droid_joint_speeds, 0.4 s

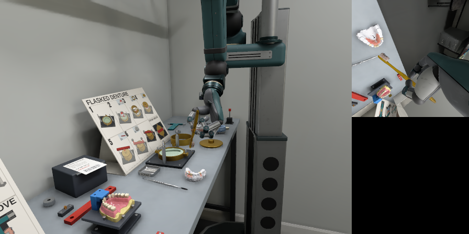R joints -77 54 137 -56 -107, 193 408 179, 72 54 -44, -68 42 -59, 1, tips 18 35 105, 18 57 109, 7 45 62. Torso joints 891. Base. Camera 146 1038 364, 14 -97 -22, -99 -14 -4

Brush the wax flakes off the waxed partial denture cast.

[-0.02, -0.02, 0.02, 0.01, -0.08, 1.00, -0.001, -0.003, 0.001, 0.000, 0.000, 0.000, 0.000, 0.000, 0.000, 0.000, 0.000, 0.000, 0.000]
